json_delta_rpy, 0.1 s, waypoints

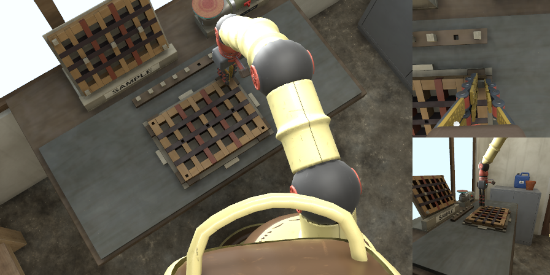R 668 93 70, -2 0 -100, 41 -91 -1, 13. Camera 73 235 1479, 28 -3 -96, -15 -99 -1

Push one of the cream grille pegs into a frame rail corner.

{"arm": {"position": {"x": 0.1, "y": 0.4, "z": -2.2}, "rotation": {"roll": 0.0, "pitch": -0.6, "yaw": 0.0}, "grip": 0.17}}
